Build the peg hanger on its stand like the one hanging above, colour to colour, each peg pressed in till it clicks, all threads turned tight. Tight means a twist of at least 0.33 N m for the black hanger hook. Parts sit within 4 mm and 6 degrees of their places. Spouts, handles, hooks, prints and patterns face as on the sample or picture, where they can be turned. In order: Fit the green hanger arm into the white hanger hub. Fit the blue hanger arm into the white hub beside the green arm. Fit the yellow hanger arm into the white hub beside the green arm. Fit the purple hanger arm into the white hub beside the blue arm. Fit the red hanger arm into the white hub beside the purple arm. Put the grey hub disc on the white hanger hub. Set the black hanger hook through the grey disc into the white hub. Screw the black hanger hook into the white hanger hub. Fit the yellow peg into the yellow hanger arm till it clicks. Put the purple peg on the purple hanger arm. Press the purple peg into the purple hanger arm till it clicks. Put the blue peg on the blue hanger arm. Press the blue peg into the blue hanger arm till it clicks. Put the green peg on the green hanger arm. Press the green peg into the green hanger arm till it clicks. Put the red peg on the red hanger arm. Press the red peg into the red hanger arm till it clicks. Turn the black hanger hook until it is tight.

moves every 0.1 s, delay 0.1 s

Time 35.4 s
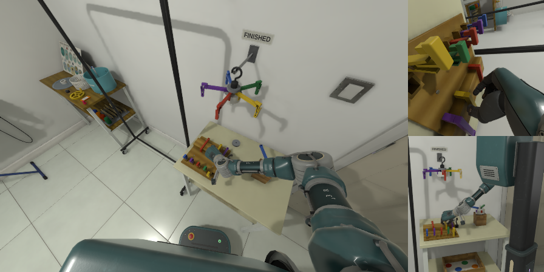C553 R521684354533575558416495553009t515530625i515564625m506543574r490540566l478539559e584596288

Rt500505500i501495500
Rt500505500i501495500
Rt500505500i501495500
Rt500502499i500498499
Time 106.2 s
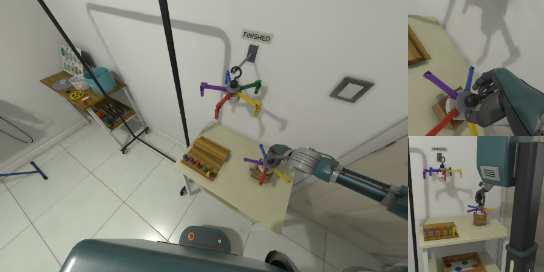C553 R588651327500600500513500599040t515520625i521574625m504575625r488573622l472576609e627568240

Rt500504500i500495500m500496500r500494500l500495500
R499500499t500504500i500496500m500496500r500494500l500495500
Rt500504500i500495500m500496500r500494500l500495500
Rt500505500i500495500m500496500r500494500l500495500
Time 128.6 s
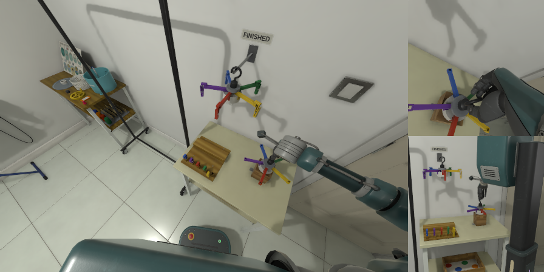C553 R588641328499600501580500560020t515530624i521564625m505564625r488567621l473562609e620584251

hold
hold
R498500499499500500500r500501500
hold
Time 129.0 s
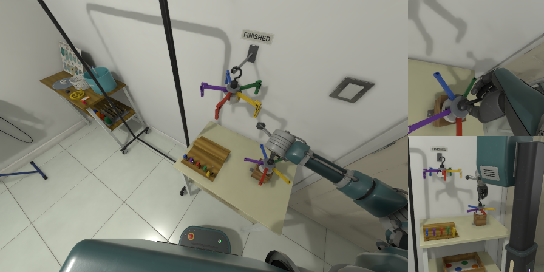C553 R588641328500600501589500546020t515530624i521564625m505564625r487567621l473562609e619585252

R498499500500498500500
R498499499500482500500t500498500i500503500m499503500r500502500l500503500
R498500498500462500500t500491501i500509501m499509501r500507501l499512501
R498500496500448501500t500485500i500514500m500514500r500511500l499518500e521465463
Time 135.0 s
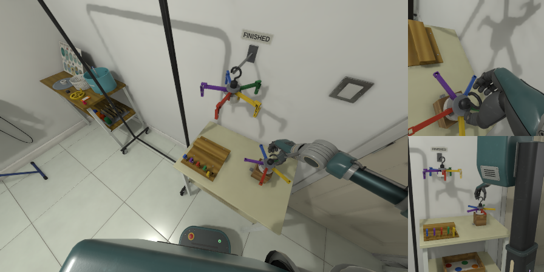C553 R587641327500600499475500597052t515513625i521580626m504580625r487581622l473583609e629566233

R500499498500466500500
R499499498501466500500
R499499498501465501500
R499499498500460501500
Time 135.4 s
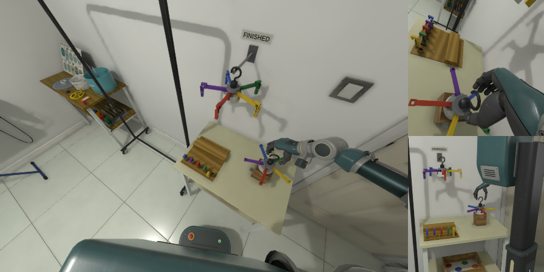C553 R587641326500600500434500575052t515513625i521580626m504580625r487581622l473583609e628567236

R499499498500453501500
R499499499500448501500e490515534
R500499499500445501500t500502500i500499500m500499500r500499500
R501498499500444500500t500508500i500493500m500494500r500493500l500494500
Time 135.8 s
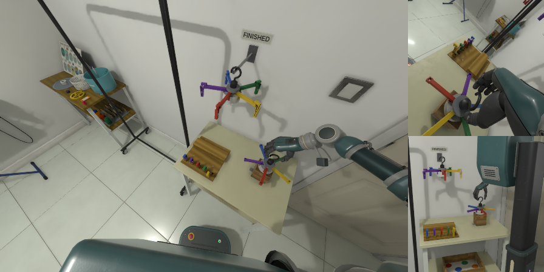C553 R588641326499600500402499520052t515513625i521580626m504580625r487581622l473583609e624573249

R501499499500443500500t500513500i500488500m500488500r500488500l500489500
R502499499500443500500t500511500i500488500m500488500r500488500l500489500
R501500499500443500500t500505499i500497499m500499499r500494499l500493500e477504544
R500499499500470499500t500501500i500497500m500498500r500497499l500499500
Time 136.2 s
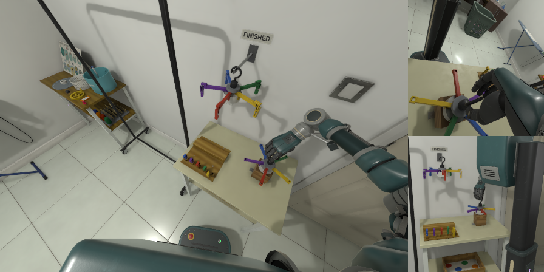C553 R588641326499600500416499445028t515525625i521568626m504568625r487568622l473571609e616577266

R499499499500512498500t500502500i500497500r500499500l500498500
R499500497499545498500t500508498i500493499m500495500
R499500496500556499500t500501500i500499500m500499500e521494459
R497500498500557499500i500502500m500499500e521488455
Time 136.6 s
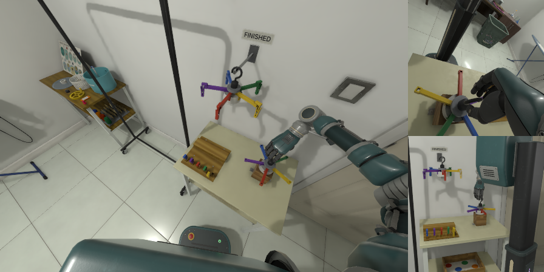C553 R588641325500600500407500462020t515530624i521563625m504567625r487567622l473569609e620576257

R496500499500557499500
R496500500500557499500
R497500500501556499500m499499500
R497500500501551499500
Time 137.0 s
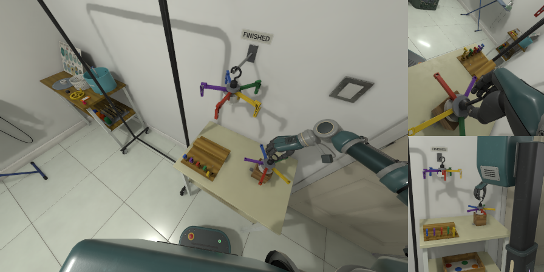C553 R588641326500600499408500538025t514527624i521566625m504567625r487567622l473569609e627570241

R497499500501543500500
R497499501501537500500t501500500
R498499501501534500500
R498499501500533499500
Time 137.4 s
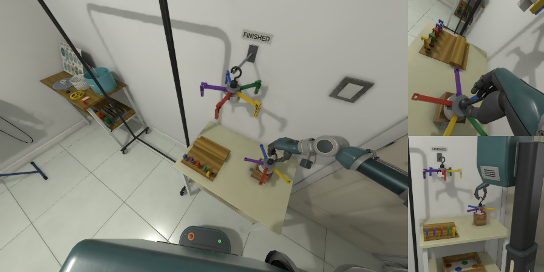C553 R587641327500600500444500583025t515527624i521566625m504567626r487567622l473569609e628566234

R497499500500533500500
R498499500500534500500
R499499501500537499500t501501500m501499499
R499499502501542499500
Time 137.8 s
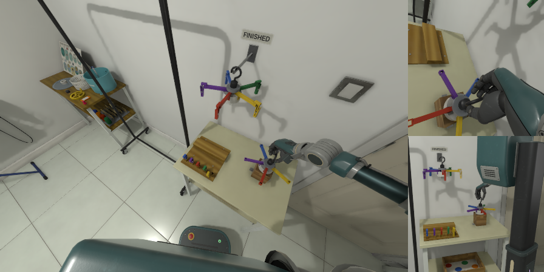C553 R587641327499600499487501599025t515527625i521566625m504567626r487567622l473569609e628567234

R499499502501546499500
R500499502501551499500
R500499502500555499500
R500499502500557499500e481531540
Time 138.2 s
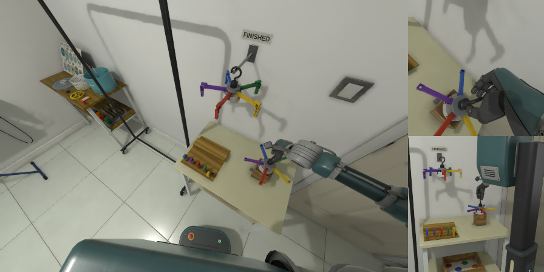C553 R587641328499600500550500587025t515527625i521566625m505566625r487567622l473569609e625578243

R501499501500551499500t501502500m499499500
R500499500500531499500
R499499498499512499500
Rt500502499
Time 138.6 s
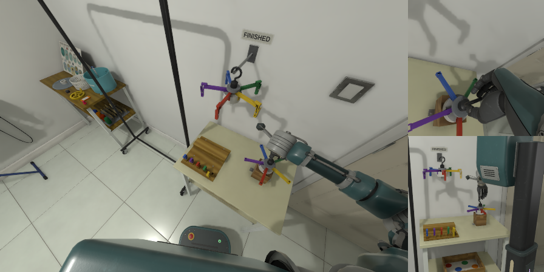C553 R588641328499600501589500547024t515527625i521566625m504566625r487567622l473569609e620585252

hold
R499500500
R499500500500496500500t500498500i500503500m500502500r500503500l500503500
R498500499500478500500t500491500i500508500m500508500r500509500l500508500
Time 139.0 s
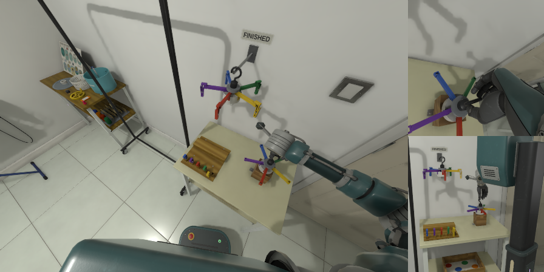C553 R588641328500600500589500546024t515528624i521566625m504566625r487567622l473569609e619585252

R497500498500458501500t500485500i500513500m500514500r500512500l500512500
R498499496500446501500t500488500r500510500
R498499496500443501500t500494500l500506500
R497499497500447501500
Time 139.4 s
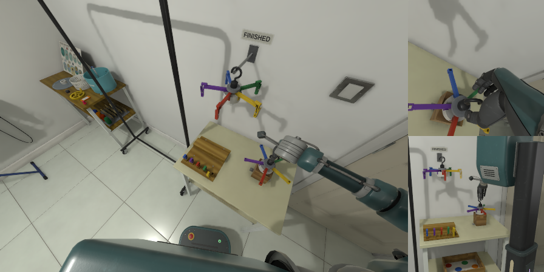C553 R587641328500600500550501587051t515514624i521579625m504580625r487579622l472581609e626575239

R497500498500452501500e509472480
R498499498501457501500
R500498498501461501500
R500499497501465501500
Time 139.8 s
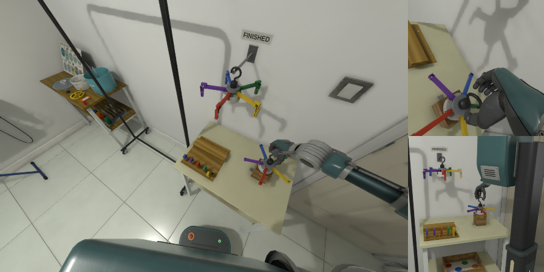C553 R587641327500600499487501599052t515513624i521580625m504580625r487580622l472583609e629566234

R500499498501467501500
R500500498501467500500
R499499498500467500500
R498499498500466501500
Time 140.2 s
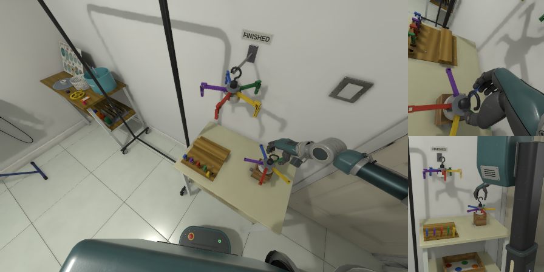C553 R587641327500600500444500583052t515513624i521580625m504580625r487580622l472583610e628566235

R498499498500462501500
R500499498500455501500
R500499498500449501500
R500499499501445501500e487515540
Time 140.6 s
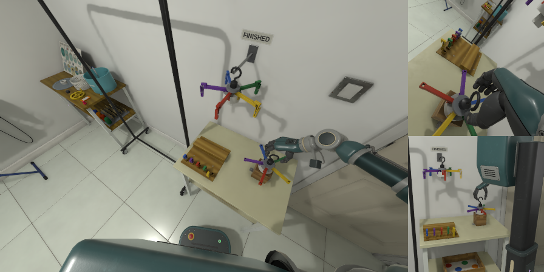C553 R588641326500600500409500541052t515513624i521580625m504581625r487580622l472583610e626572244

R500499499501444501500t500505500i500496500m500496500r500495500l500497500
R501499499500443500500t500511500i500490500m500490500r500490500l500491500
R502499499500442500500t500512500i500488500m500488500r500488500l500489500
R501499500500442499500t500502500i500499500m501500500r500495500l500494500e477504545
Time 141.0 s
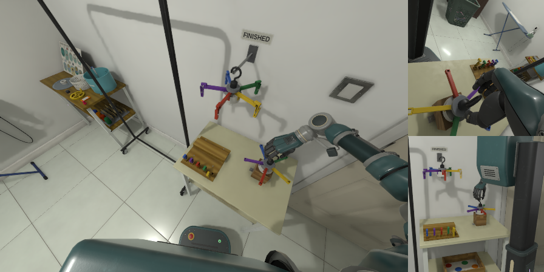C553 R588641326499600501406499465038t515520624i521573625m504574625r487573622l472576610e619576261

R501499500499459499500t500506499i500497500m500499500r500496500l500494500
R499499499499498498500t500502500i500496500m500495500l500497500
R499500497499535498500t500503500m500495500l500497500
R499500496500553499500t500500501i500499500m500499500
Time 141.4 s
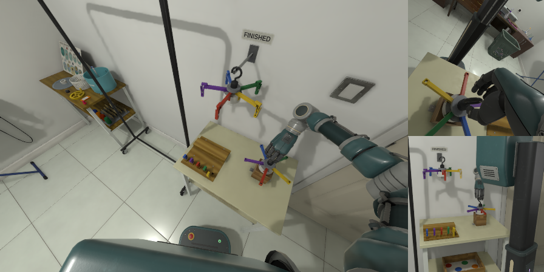C553 R589641326499600500422500437027t515526624i521567625m504568625r487567622l472570610e618576264

R498500497500556499500t501508498i500496499m500499499e521492457
R497500499500556499500t500501500i500499500m500499500r500499500
R496500500500556499500t501504499i500497499m500497499r500494500l500495500
R496500500501556499500t501507498i500496499m500496499
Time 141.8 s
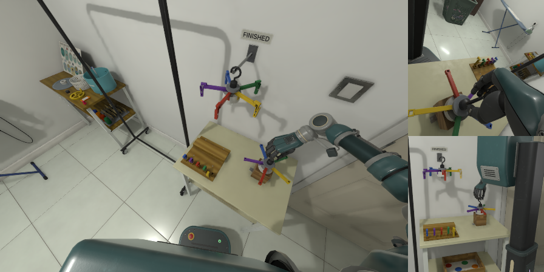C553 R588641326500600499400500508024t515528624i521565625m504568625r487566622l472568610e625572248

R496499500501554499500t501509498m500496499
R497499500501547500500m500496499l500498500
R497499500501540500500t500502500m500498500r500498499l500498500
R497499500500536500500t500498501i500501501
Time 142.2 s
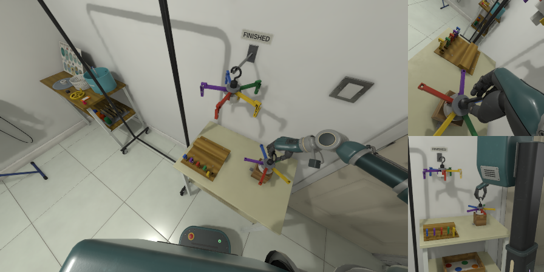C553 R587641326500600500428500570013t515535623i521561624m504565625r487561622l472563610e628567236

R497499500500534499500r500498500l500498500
R497499500500533499500
R497499500501533500500t500499500m500499500r500498500l500498500
R498499501501537500500e498513497
